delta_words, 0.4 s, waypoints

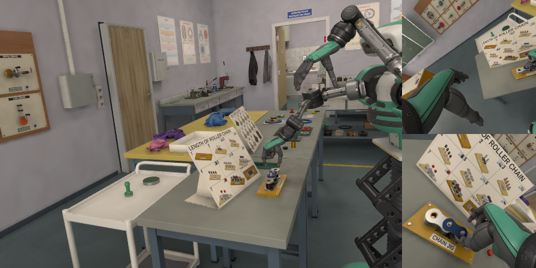R 291 480 1375, -1 100 1, -93 -1 38, 25, tips 14 19 124, 15 74 126, 6 43 69, -10 41 60, -22 40 54. L 369 96 1014, 0 100 0, 99 0 -17, 96, tips 15 12 123, 21 -106 124, 4 -106 125, -13 -107 122, -28 -104 102. Base. Camera 584, -2 22 98, 100 9 0

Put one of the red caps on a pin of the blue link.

R right 54 down 6 away 147 ccw 15 open 1t500500500i500501500m500500505r500499507l500499504 L away 1 tipaway 0 B500500500
